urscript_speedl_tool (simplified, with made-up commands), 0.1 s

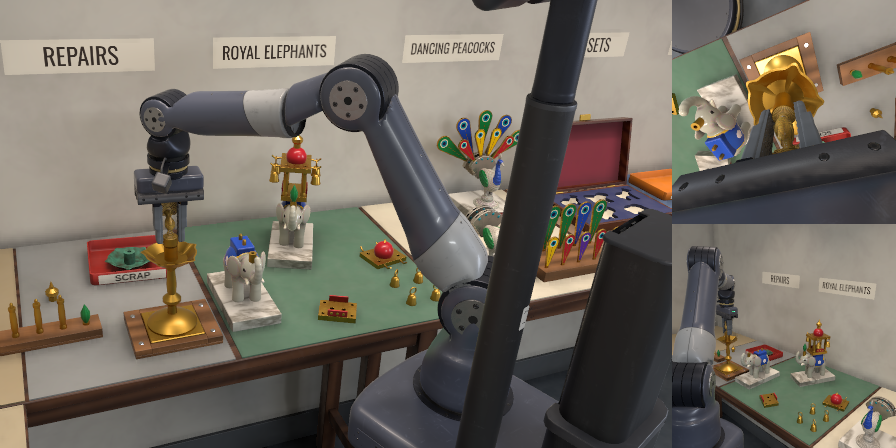R -247 599 1112, 0 100 0, -93 -1 -37, 27. Base. Camera 807, 4 45 89, 100 -8 0

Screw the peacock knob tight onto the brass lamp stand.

speedl(in_tool([0.000, 0.000, 0.000, 0.02, 0.04, 2.24]), a=5)
rq_move(211)
set_base([0.000, 0.000, 0.00])
